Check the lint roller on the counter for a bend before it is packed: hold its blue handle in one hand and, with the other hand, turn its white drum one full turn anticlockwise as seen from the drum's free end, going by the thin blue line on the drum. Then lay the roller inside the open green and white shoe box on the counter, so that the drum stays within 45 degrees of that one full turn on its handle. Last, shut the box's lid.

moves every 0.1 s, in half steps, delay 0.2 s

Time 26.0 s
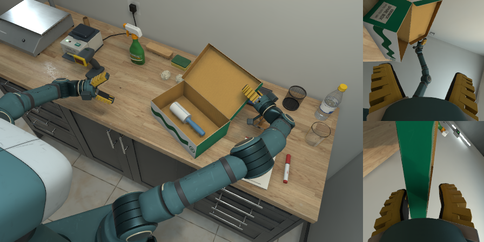C556 R579709431453504588432435466053e555665332 L437710431600498501498402518083e367673358

R466468469521496468500
R464472468519496466500
R461474465519494466500
R458478465519494466500
R460484464518494468500
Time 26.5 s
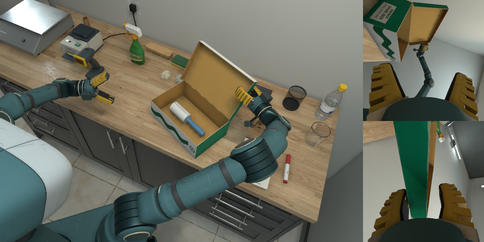C556 R572701424452500587419462455053e552654324 L437710431600498501498402518083e367673358

R458488463519494466500
R457492461521492468500
R458494460521492468500
R458500460521492468500
R455504460521492468500
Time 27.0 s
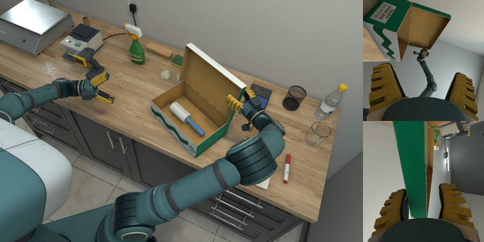C556 R560696414447500585415500447053e547644319 L437710431600498501498402517083e367673358

R455510460521492468500e489484482
R455514460521490468500
R458520460522492469500
R458526460522492469500
R461530462524492470500
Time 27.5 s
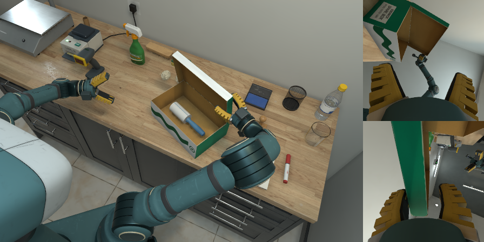C556 R549698403441500581424534445053e543638315 L437710431600498501498402518083e367673358

R460536464525492469500
R463540467524494470500e504504504
R466544469522496469500
R469546472522496469500
R472550475524496470500
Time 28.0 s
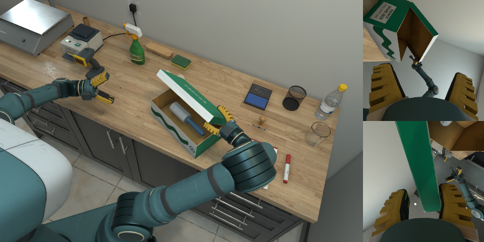C556 R539706394437499578440564452053e544638313 L437710430600498501498402517083e367673358

R478548477523498472500
R481546483520498475500
R487536488515500481500
R493524493511500488500
R497512497505500494500
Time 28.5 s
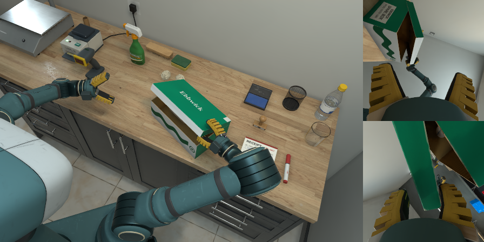C556 R532718387435500576460585466053e549644312 L437710431600498501498402518083e367673358

hold
hold
R500500500
R501500499
R509500490
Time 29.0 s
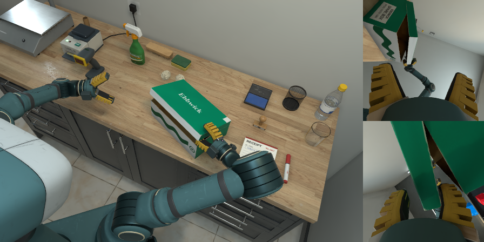C556 R531721387435500576465589470053e551647312 L437710431600498501498402518083e367673358

R520500478
R528498466
R535494458e490486496
R539476454e479472503
R541458451e466458507
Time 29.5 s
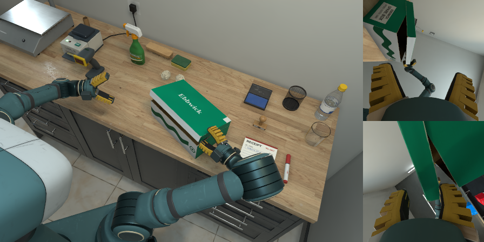C556 R535721381435500576465589470053e550646310 L437710431600498501498402517083e367673358

R541444451e460452512
R537440456e461456508
R529450467e470468500
R520468478
R509484490
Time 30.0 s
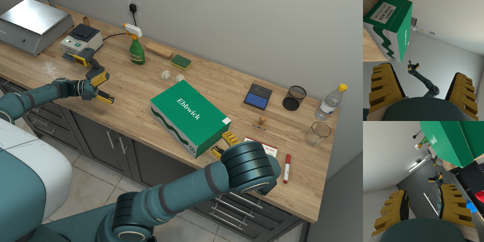C556 R545709370435501576465589470053e542636311 L437710431600498501498402518083e367673358

hold
hold
hold
hold
hold
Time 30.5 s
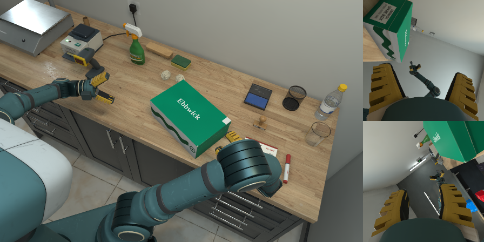C556 R547706368435500576465589470053e540634311 L437710431600498501498402518083e367673358

hold
hold
hold
hold
hold
